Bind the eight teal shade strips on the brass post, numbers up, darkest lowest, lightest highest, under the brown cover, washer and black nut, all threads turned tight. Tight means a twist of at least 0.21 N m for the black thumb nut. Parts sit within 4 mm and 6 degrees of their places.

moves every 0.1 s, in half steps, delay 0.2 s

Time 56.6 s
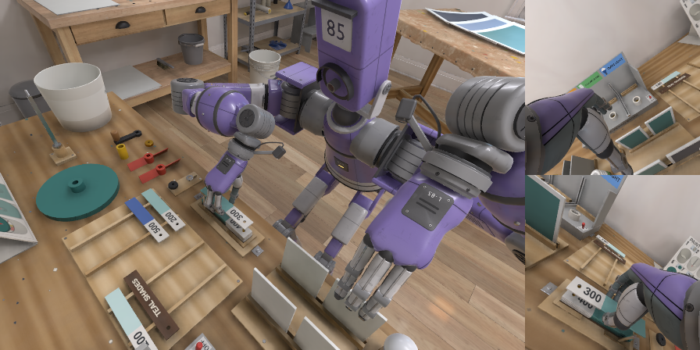C545 R489644362498600499430498429025t515527624i524566625m507567625r490542556e456611435 L543587294500600500569500572096t515512623i521394624m504394625r487393622e617587303

R500524500
R500514500
hold
hold
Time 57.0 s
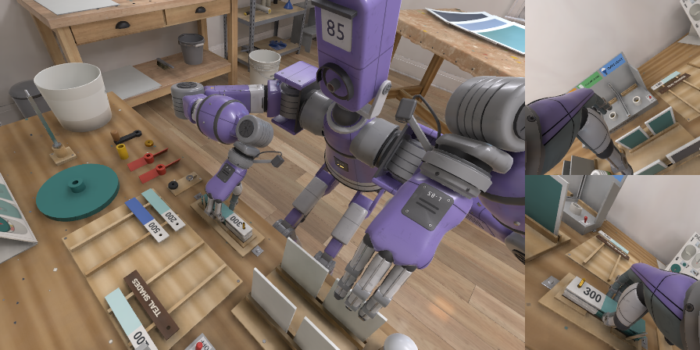C545 R489651362498600499430498429025t515527624i524566625m507567625r490542556e456615435 L543587294500600500569500572096t515512623i521394624m504394625r487393622e617587303

R500502500t501514496i499493498m500494498r500501500
Rt500505499i499498499m500498499
R500500500t500499500i500501500m500501500r500499500
R500496500t500499500i500501500m500501500r500499500
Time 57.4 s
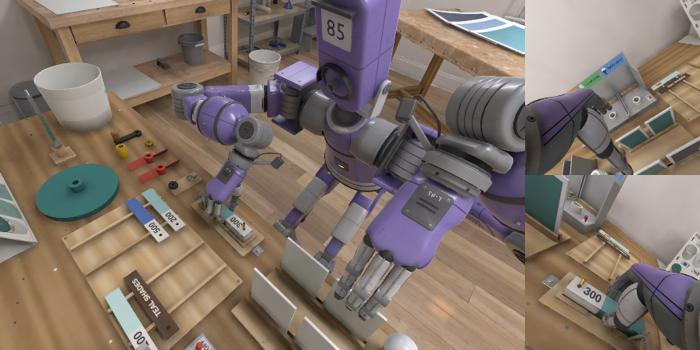C545 R489652362498600499430498429025t515527624i524566625m507567625r490542556e456616435 L543587294500600500569500572096t515512623i521394624m504394625r487393622e617587303

R500478500t500498500i500502500m500502500
R496460501t500498500i500502500m500502500
R471448503i500502500m500502500
R442446508r500500502
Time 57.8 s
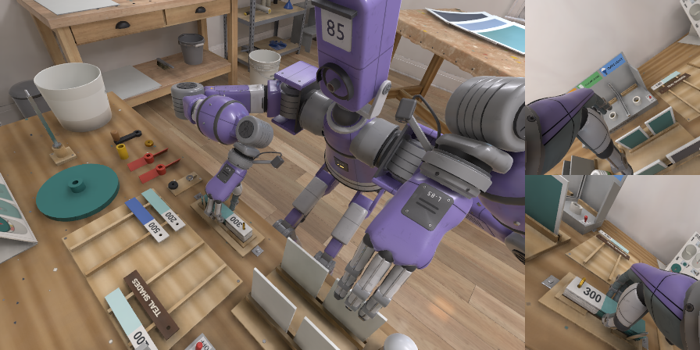C545 R489650362499600499430498429029t514524625i524568625m507568625r490542556e456615435 L543587294500600500569500572096t515512623i521394624m504394625r487393622e617587303

R417468512r500499505
R396494515r500500506
R388514516r500499506
R390524516r500499505
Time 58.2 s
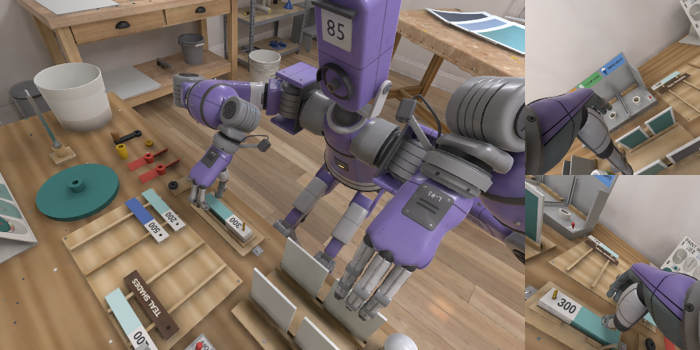C545 R477640363499600499430498429032t514523625i524570625m507570625r490542558e456611444 L543587294500600500569500572096t515512623i521394624m504394625r487393622e617587303

R398528515t501500500r500499504
R409532513
R442536507
R473536504
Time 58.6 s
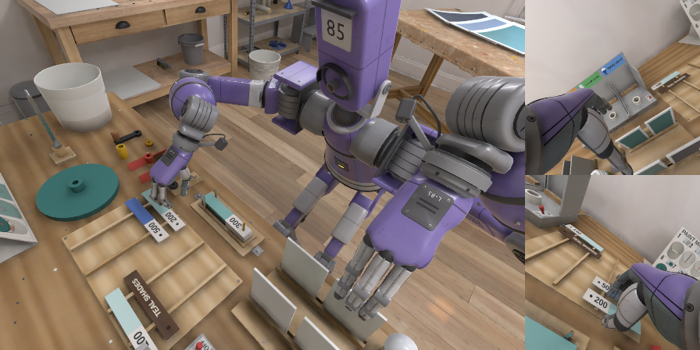C545 R454644367499600499430499429032t514523625i524570625m507570625r490540565e457615457 L543587294500600500569500572096t515512623i521394624m504394625r487393622e617587303

R494520501
R500508500
hold
hold
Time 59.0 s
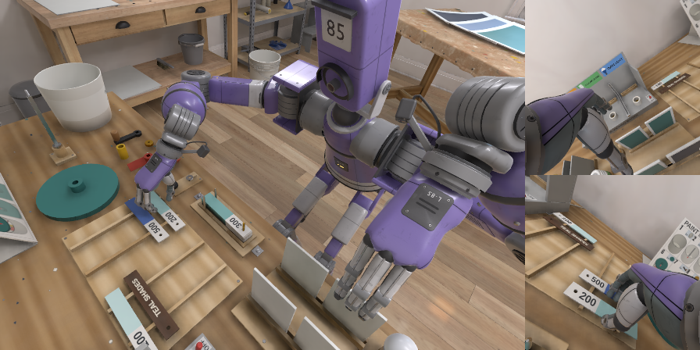C545 R446651368499600499430498429032t515523625i524570625m507570625r490540566e458617460 L543587294500600500569500572096t515512623i521394624m504394625r487393622e617587303

R502510500
R502520500e501500506
R500524500
R500520500
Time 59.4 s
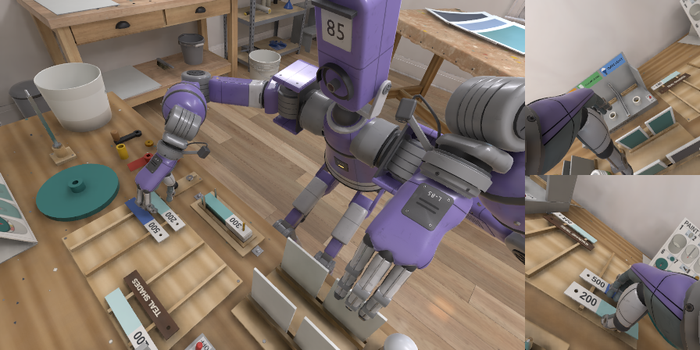C545 R446652368498600499430498429032t515523625i524570625m507570625r490540566e458617460 L543587294500600500569500572096t515512623i521394624m504394625r487393622e617587303

R500514500
hold
hold
Rm499501500
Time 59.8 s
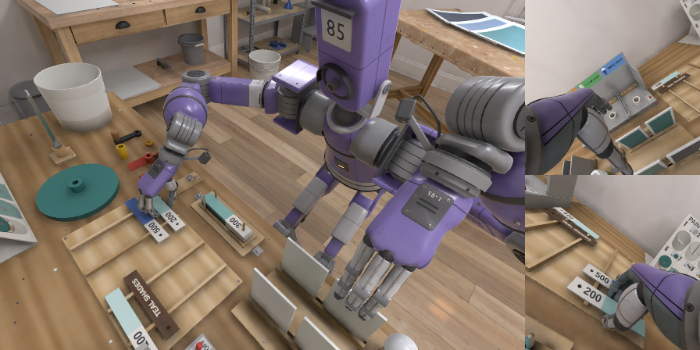C545 R446656368498600498430498429032t515523625i524570625m507570625r490540566e458618461 L543587294500600500569500572096t515512623i521394624m504394625r487393622e617587303

hold
Rt500506500i499495500m500495500
R500502500m500496500
Ri500495500m500496500
Rt500504499i500498500m500499500
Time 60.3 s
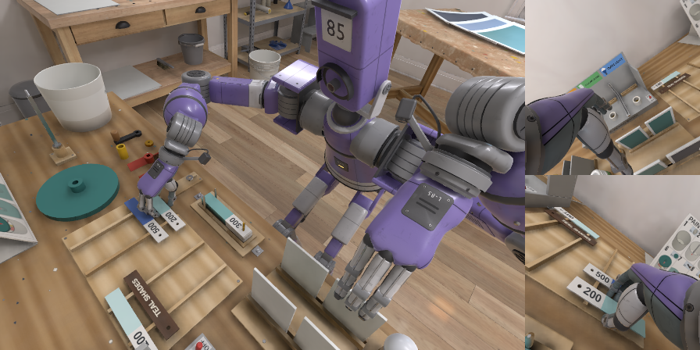C545 R446656368498600499430498429028t515525625i524568625m506568625r490540566e458618461 L543587294500600500569500572096t515512623i521394624m504394625r487393622e617587303

Rt501510497i499496498m500496498r500500498
Rt501517495i499493497m500493497r500500497
Rt501518495i499491498m500492497
Ri499491498r500500497
R500490500r500500497
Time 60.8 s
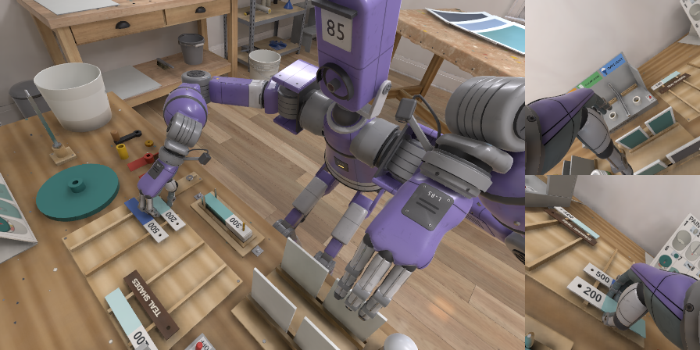C545 R446656368498600499430498429025t515527624i524567625m506567625r490540564e458618461 L543587294500600500569500572096t515512623i521394624m504394625r487393622e617587303

R500472500
R512454498r500501497
R535440496
R562442490
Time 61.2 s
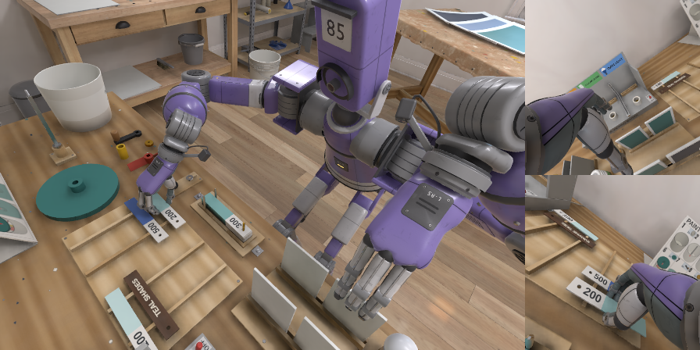C545 R446652368498600499430498429025t515527624i524567625m507567625r490540561e458617461 L543587294500600500569500572096t515512623i521394624m504394625r487393622e617587303

R587458486r500501497
R600474486500502500500
R604482485e494480440
R602490485
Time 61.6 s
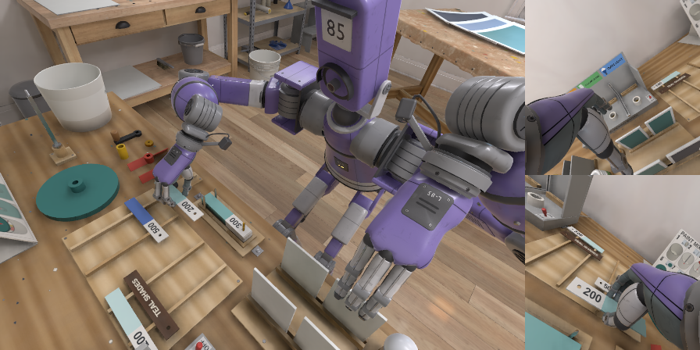C545 R461642366498600498430498429025t515527624i524567625m507567625r490542557e457614455 L543587294500600500569500572096t515512623i521394624m504394625r487393622e617587303

R596500486
R579506489
R556508491
R533506495
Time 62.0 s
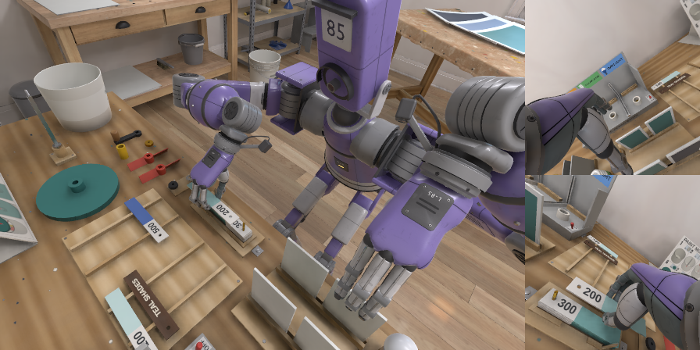C545 R483640363498600498429497430025t515527624i524567625m507567625r490542556e456610441 L543587294500600500569500572096t515512623i521394624m504394625r487393622e617587303

R512504498
Rt503517496r500501499
hold
hold
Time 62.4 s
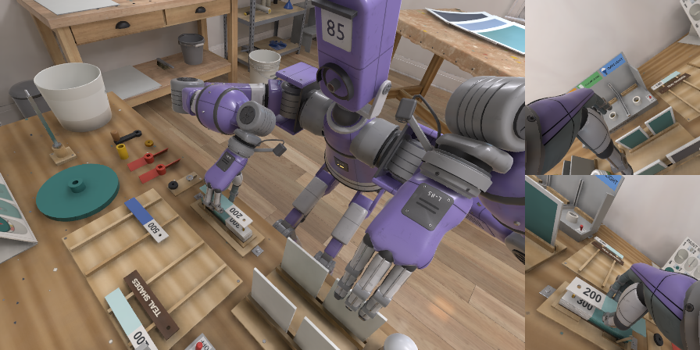C545 R489641362498600498429497430025t515527624i524567625m507567625r490542556e456610434 L543587294500600500570500572096t515512623i521394624m504394625r487393622e617587303

R500502500
R502504500500502500500
R502510500
R502518500
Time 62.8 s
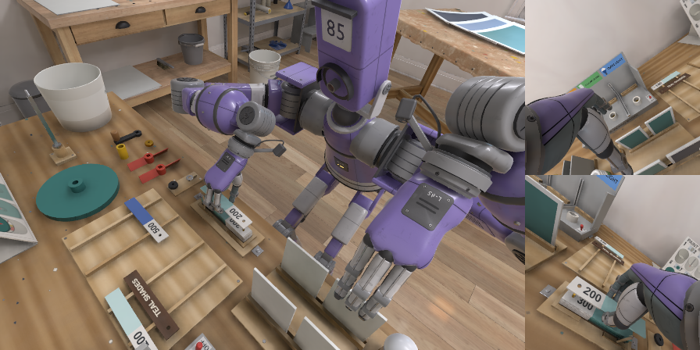C545 R489642362498600498429498430025t516527625i524567625m507567625r490543555e456610434 L543587294500600500569500572096t515512623i521394624m504394625r487393622e617587303

R500526500
R500532500
R500530500
R500522500
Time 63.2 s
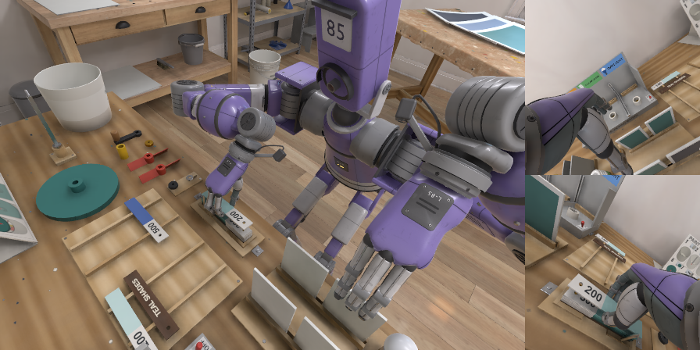C545 R489646362498600498429498430025t516527625i524567625m507567625r490543555e456612434 L543587294500600500569500572096t515512623i521394624m504394625r487393622e617587303

R500512500
R500506500
hold
hold
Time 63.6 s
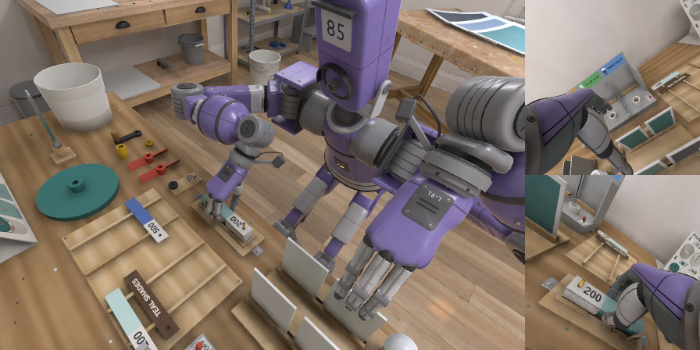C545 R489650362498600498429498430025t516527625i524567625m507567625r490543555e456615434 L543587294500600500569500572096t515512623i521394624m504394625r487393622e617587303

Rt501513496i499494498m499494498
R500502500t500504499i500498499m500498499
Rt500499500i500501500m500501500
R500496500t500499500i500501500
R500480500t500498500i500502500m500502500
R497462495t500498500i500502500m500502500
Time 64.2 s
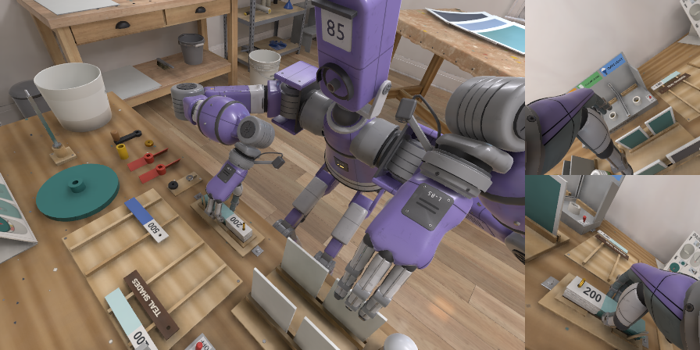C545 R489651362498600498429498430027t516526625i524568625m507568625r490543555e456615435 L543587294500600500569500572096t515512623i521394624m504394625r487393622e617587303

R484452475i500502500m500502500
R469452452t500498500i500501500m500501500r500499503
R455470430t500499500r500499505
R447492414r500499506
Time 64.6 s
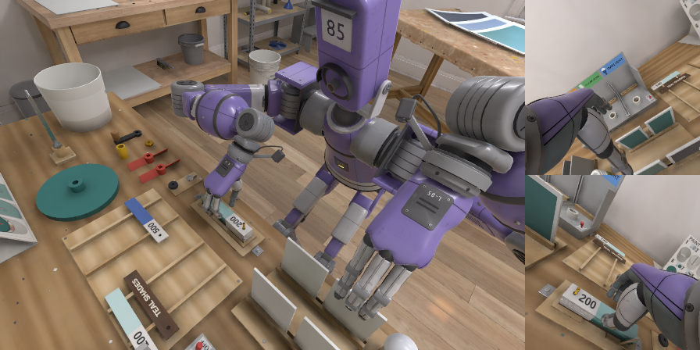C545 R487644360498600498429498430031t516524625i524570625m507570625r490543555e456612433 L543587294500600500569500572096t515512623i521394624m504394625r487393622e617587303

R442506409r500499505
R442510409r500499505
R442512409r500499504
R442512409r500499503
